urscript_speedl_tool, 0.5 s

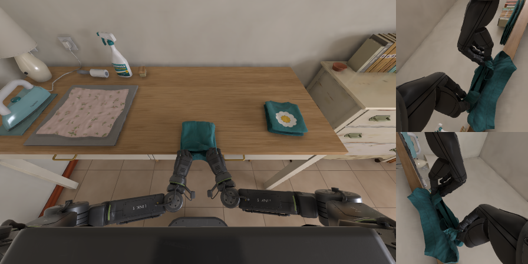R 55 573 297, -5 49 87, -46 -79 41, 0, tips 11 35 103, 18 44 106, 1 44 105, -11 41 102, -24 43 92. L -50 573 290, -6 49 87, -41 78 -47, 0, tips 13 -30 104, 18 -43 106, 1 -42 106, -11 -41 102, -24 -43 92. Base. Head 0 54. Camera 1402, 0 81 58, 100 0 0

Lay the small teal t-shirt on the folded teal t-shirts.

speedl(in_tool([0.000, 0.009, 0.000, 0.00, 0.00, 0.00]), a=5) # right
rq_move(181) # right
set_thumb([-0.002, -0.051, 0.013]) # right
set_index([0.002, 0.039, 0.004]) # right
set_middle([-0.001, 0.028, 0.003]) # right
set_ring([0.000, 0.024, 0.001]) # right
set_little([0.002, 0.020, -0.002]) # right
speedl(in_tool([-0.001, -0.008, 0.000, 0.00, 0.00, 0.00]), a=5) # left
rq_move(181) # left
set_thumb([-0.004, 0.048, 0.013]) # left
set_index([0.001, -0.034, 0.004]) # left
set_middle([-0.001, -0.030, 0.002]) # left
set_ring([0.002, -0.023, 0.000]) # left
set_little([0.003, -0.017, -0.002]) # left
set_base([0.000, 0.000, 0.000])
set_head([0.00, 0.00])
